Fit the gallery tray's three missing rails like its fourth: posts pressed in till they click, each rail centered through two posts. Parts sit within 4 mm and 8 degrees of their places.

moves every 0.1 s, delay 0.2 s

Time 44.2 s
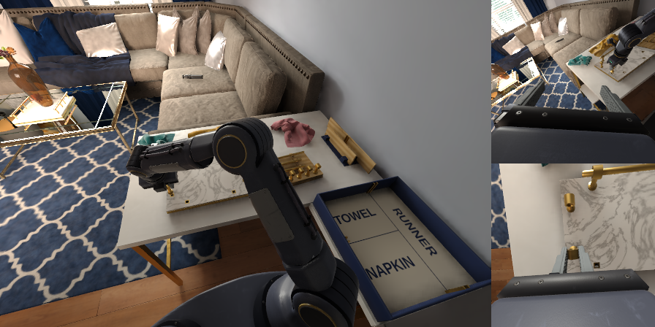C547 R428655358492594532597500525020e501565318 L364581293511542590588538471110e431539219 E481547

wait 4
R501500499
R501502498
R502504498
R502504499
R501504500
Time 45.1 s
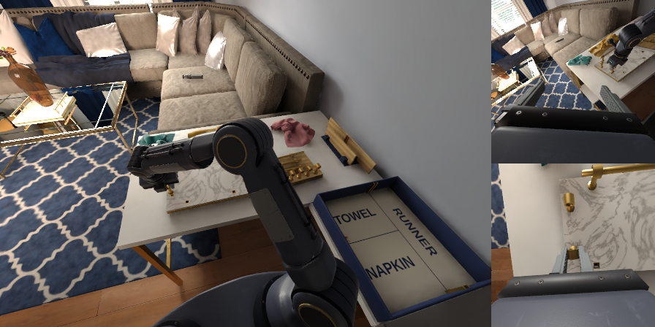C547 R429655358492595532597500525020e501566318 L364581293511542590588538471110e431539219 E481547

R501504500
R501505499
R501505499
R501505499
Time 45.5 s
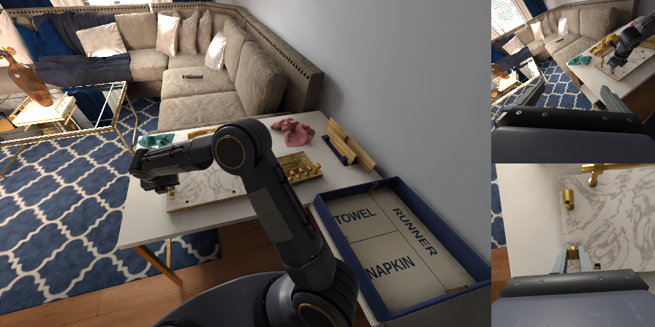C547 R429658358492595532597500525020e500566318 L364581293511542590588538471110e431539219 E481547

R501504499
R501506499
R501509499
R501511500
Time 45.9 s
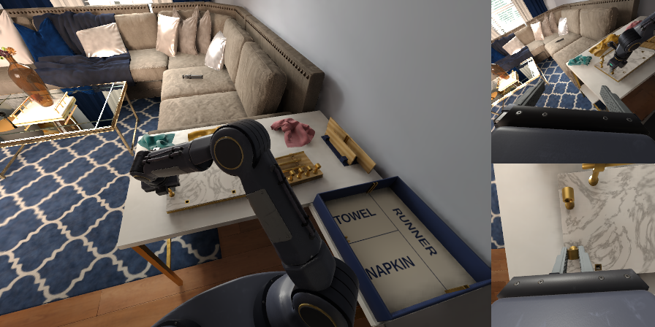C547 R429659358492594532597500525020e500567319 L364581293511542590588538471110e431539219 E481547

R501513499
R502515499
R502517499
R501500500499500499500
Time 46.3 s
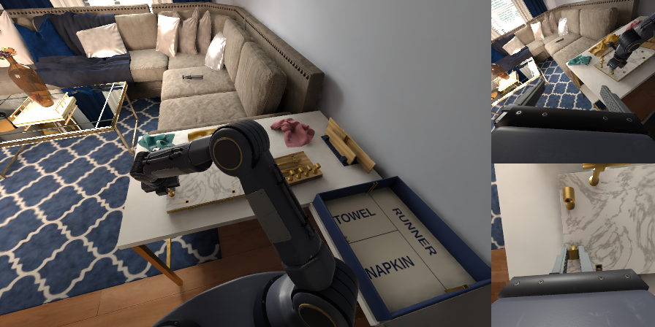C547 R428660358491594533597500525021e499567319 L364581294511542590588538471110e430539219 E481547

hold
hold
hold
L502499499
